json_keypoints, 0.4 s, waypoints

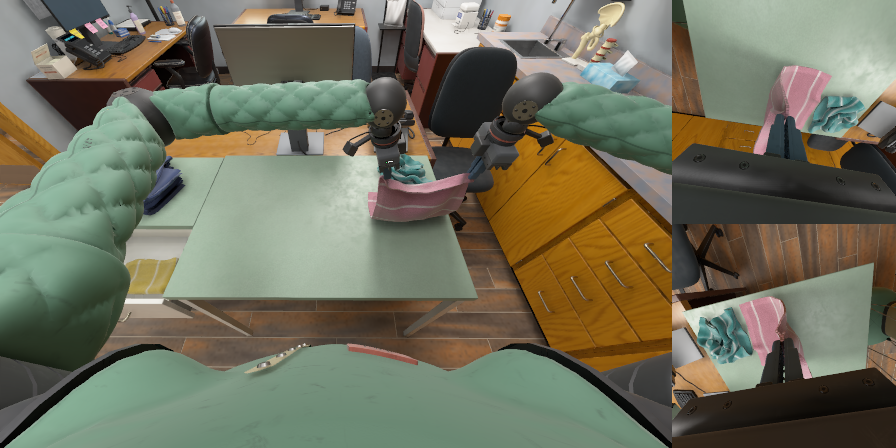R 602 -381 1087, 11 0 -99, -99 1 -11, 4. L 604 -145 1086, 12 -23 -97, 99 5 12, 3. Base. Head 0 54. Camera 136 -6 1510, 58 0 -82, 0 -100 0
{"right": {"points": [588.9, -380.4, 1206.2, 614.1, -380.8, 1088.3, 590.3, -380.6, 1085.6]}, "left": {"points": [589.4, -117.9, 1202.3, 615.4, -144.9, 1087.7, 593.0, -145.9, 1085.1]}, "base": [0.0, 0.0, 0.000], "head": [-0.002, 0.949]}

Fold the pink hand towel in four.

{"right": {"points": [580.1, -374.9, 1273.4, 613.3, -375.1, 1157.7, 593.7, -374.9, 1153.8]}, "left": {"points": [583.0, -102.0, 1271.0, 615.7, -127.4, 1157.9, 596.1, -127.5, 1154.1]}, "base": [-0.1, -0.5, 0.000]}
